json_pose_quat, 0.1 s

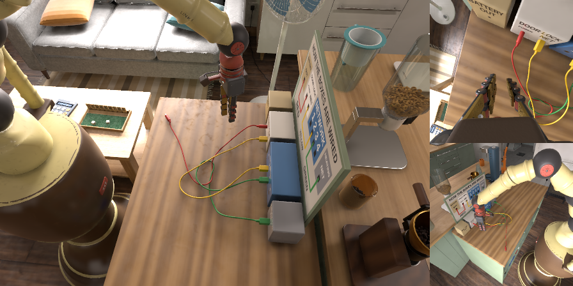R 620 227 90, 1 0 -100, 40 -91 0, 25. Base. Camera 635 -382 768, -6 58 -81, 100 9 -1
{"arm": {"position": [0.620, 0.227, 0.090], "rotation": [0.000, 0.978, 0.206, 0.003], "gripper": 0.025}, "base": [0.000, 0.000, 0.000]}

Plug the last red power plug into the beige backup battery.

{"arm": {"position": [0.586, 0.230, 0.087], "rotation": [0.002, 0.943, 0.332, -0.001]}}
